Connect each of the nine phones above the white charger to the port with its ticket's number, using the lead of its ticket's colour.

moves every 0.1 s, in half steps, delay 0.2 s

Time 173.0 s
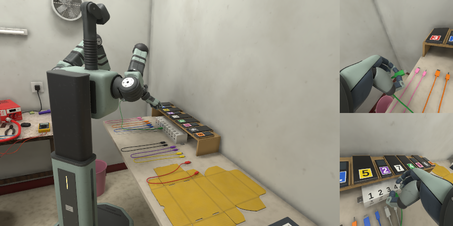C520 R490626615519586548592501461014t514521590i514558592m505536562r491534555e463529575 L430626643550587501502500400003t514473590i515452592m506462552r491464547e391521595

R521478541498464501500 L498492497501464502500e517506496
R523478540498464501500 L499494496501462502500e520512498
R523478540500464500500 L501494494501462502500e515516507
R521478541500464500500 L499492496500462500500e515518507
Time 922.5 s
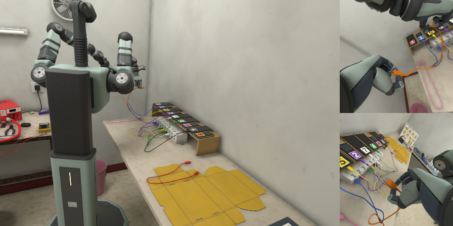C520 R457595625512599505536501407005t515526590i515551592m505538553r492536547e437515590 L410589644516598486434500425002t512472590i515452592m505462553r492463547e338511589

hold
hold
R499500498
hold
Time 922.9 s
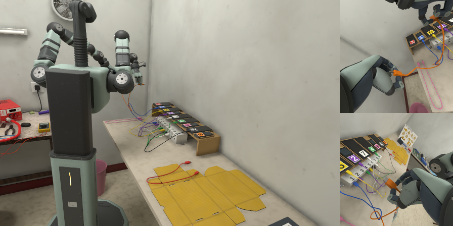C520 R458590625512599505536500407005t515526590i515551592m505538553r492536547e434514588 L410589644516598486434500425002t512472590i515452592m505462553r492463547e338511589

hold
hold
hold
hold
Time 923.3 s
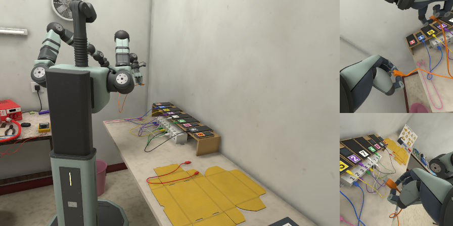C520 R458590625512599505536500407005t515526590i515551592m505538553r492536547e434514588 L410589644516598486434500425002t512472590i515452592m505462553r492463547e338511589

hold
hold
hold
hold
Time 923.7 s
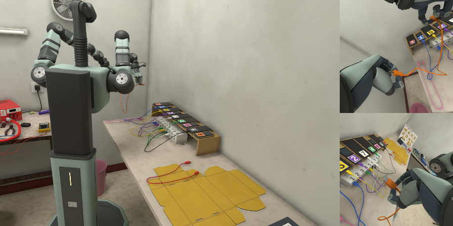C520 R458590625512599505536500407005t515526590i515551592m505538553r492536547e434514588 L410589644516598486434500425002t512472590i515452592m505462553r492463547e338511589

hold
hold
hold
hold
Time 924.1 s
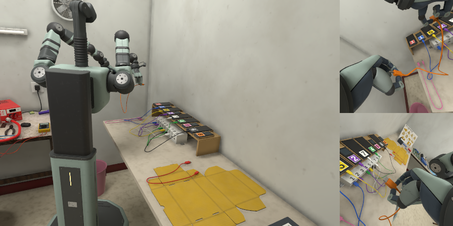C520 R458590625512599505536500407005t515526590i515551592m505538553r492536547e434514588 L410589644516598486434500425002t512472590i515452592m505462553r492463547e338511589

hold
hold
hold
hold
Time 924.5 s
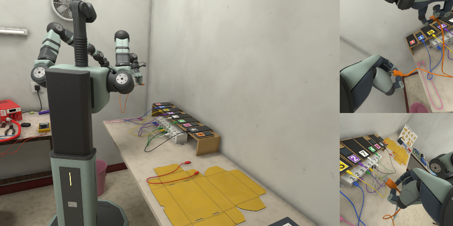C520 R458590625512599505536500407005t515526590i515551592m505538553r492536547e434514588 L410589644516598486434500425002t512472590i515452592m505462553r492463547e338511589

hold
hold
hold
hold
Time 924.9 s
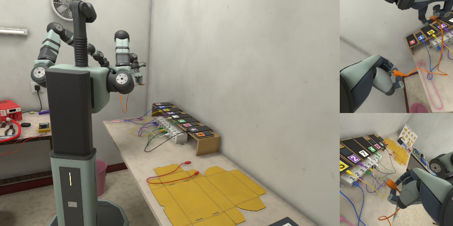C520 R458590625512599505536500407005t515526590i515551592m505538553r492536547e434514588 L410589644516598486434500425002t512472590i515452592m505462553r492463547e338511589

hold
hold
R487502491500488500500 L484502501500490500500
R474506485500474500500 L466504506500478500500
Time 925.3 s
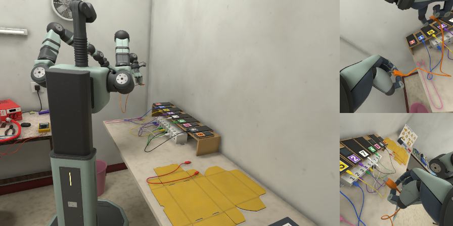C520 R458590625512599505536500407005t515526590i515551592m505538553r492536547e434514588 L410589644516598486434500425002t512472590i515452592m505462553r492463547e338511589

R467506481500468500500 L450504509502470499500
R464506480500466500500 L442506509501466502500
R465506481500466500500 L438510511501464502500
R466508483501466502500 L441508514500464500500
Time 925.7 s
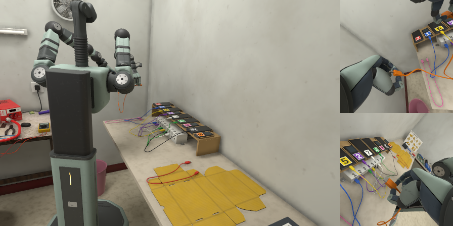C520 R453592623511599506551500414005t515526590i515551592m505538553r492536547e434511585 L404590646518598488445500417002t512472590i515452592m505462553r492463547e335509587

R466508483501466502500 L441508514500464500500
R467506483500466500500 L443508511500464500500
R467508481500464500500 L443508511500464500500
R465508481500464500500 L443508511503464501500
